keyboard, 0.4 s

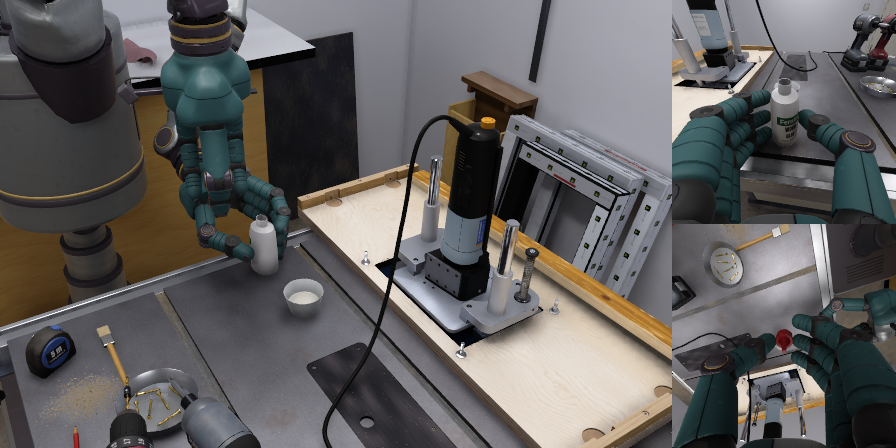R -183 543 893, 0 100 -1, -23 1 97, 28, tips 0 -29 232, 37 25 234, 0 27 235, -37 25 234. L -142 753 1043, 60 22 -77, -79 0 -62, 45, tips 0 39 232, 37 -33 235, 0 -35 235, -37 -34 235. Camera 809, 0 56 83, 100 -1 0

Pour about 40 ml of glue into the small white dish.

R> x15 L> x14 thumb 0 -10 -3 index 0 5 -2 middle 0 5 -2 ring 0 4 -2
